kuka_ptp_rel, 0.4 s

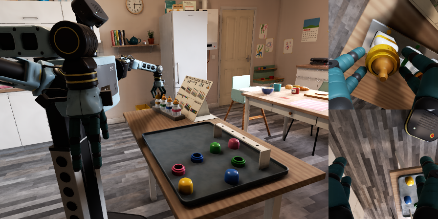R joints 46 124 -38 123 -64 88 80, 291 -448 294, 0 0 -100, -34 94 -1, 112, tips 19 -66 131, 19 66 131, -19 66 131, -19 -66 131. L joints 74 109 -97 58 -74 74 -77, 167 757 119, 0 0 -100, 92 -40 0, 56, tips 18 36 131, 19 -36 131, -19 -36 131, -19 36 131. Torso joints 733. Base. Camera 527 -804 492, -19 94 -29, 98 19 -5

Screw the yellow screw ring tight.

L: PTP_REL {A1 -2.60, A2 -0.06, A3 0.99, A4 0.06, A5 1.52, A6 -0.76, A7 48.06}
L: GRIP(56.6)
